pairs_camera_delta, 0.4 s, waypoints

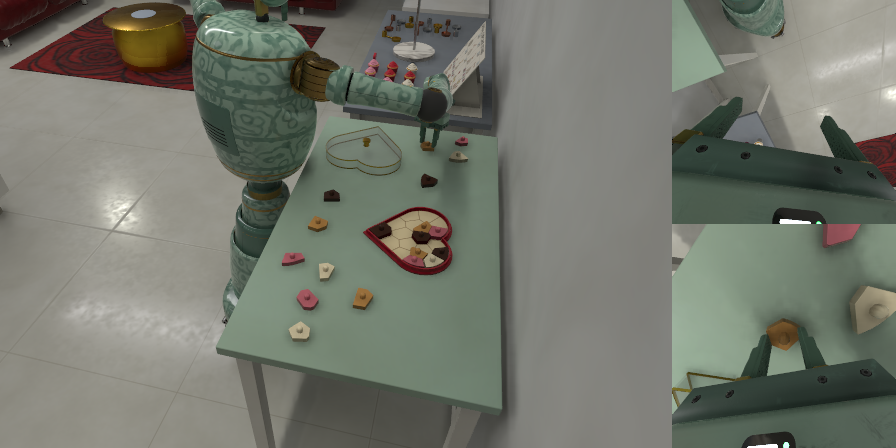R 330 -295 1739, -1 75 66, 77 43 -47, 38. L -228 -774 1785, -1 74 67, -70 -48 52, 110. Base. Camera 1842, 1 -74 -67

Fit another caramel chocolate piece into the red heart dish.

R: position x=+0 y=+0 z=+1 rotation rx=+0.1 ry=+0.0 rz=+0.0 grip=-38 | L: position x=+0 y=+0 z=+0 | base forward=+0 left=+0 turn_left=+0.0
